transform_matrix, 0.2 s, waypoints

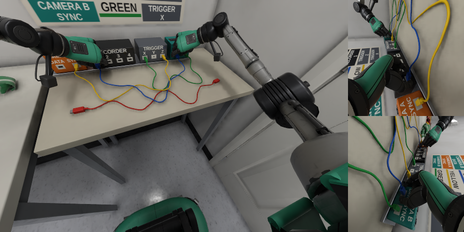R 773 -258 865, 70 7 -71, -11 99 -1, 18, tips 16 24 124, 19 71 126, 7 44 67, -10 42 59, -22 40 53. L 727 102 864, 71 5 -70, -4 100 4, 18, tips 15 -24 124, 15 -70 125, 6 -44 67, -10 -41 60, -22 -41 54. Base. Camera 213 -28 1136, 56 -26 -79, -31 -95 10
right matrix: -0.708 -0.111 0.698 0.773 -0.088 0.994 0.069 -0.258 -0.701 -0.012 -0.713 0.865; gripper: 0.018; thumb: 0.016 0.024 0.124; index: 0.019 0.071 0.126; middle: 0.007 0.044 0.067; ring: -0.010 0.042 0.059; little: -0.022 0.040 0.053
left matrix: -0.702 -0.036 0.711 0.727 0.002 0.999 0.052 0.102 -0.712 0.038 -0.701 0.864; gripper: 0.018; thumb: 0.015 -0.024 0.124; index: 0.015 -0.070 0.125; middle: 0.006 -0.044 0.067; ring: -0.010 -0.041 0.060; little: -0.022 -0.041 0.054
base: 0.000 0.000 0.000

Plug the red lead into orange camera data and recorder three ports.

right matrix: -0.711 -0.067 0.700 0.755 -0.057 0.998 0.038 -0.263 -0.701 -0.012 -0.713 0.883; gripper: 0.020; thumb: 0.015 0.023 0.124; index: 0.016 0.072 0.125; middle: 0.006 0.044 0.073; ring: -0.010 0.040 0.064; little: -0.021 0.039 0.059
left matrix: -0.701 -0.088 0.707 0.709 -0.035 0.995 0.090 0.101 -0.712 0.038 -0.701 0.882; gripper: 0.019; thumb: 0.015 -0.022 0.124; index: 0.015 -0.072 0.125; middle: 0.006 -0.043 0.072; ring: -0.010 -0.040 0.065; little: -0.021 -0.038 0.058
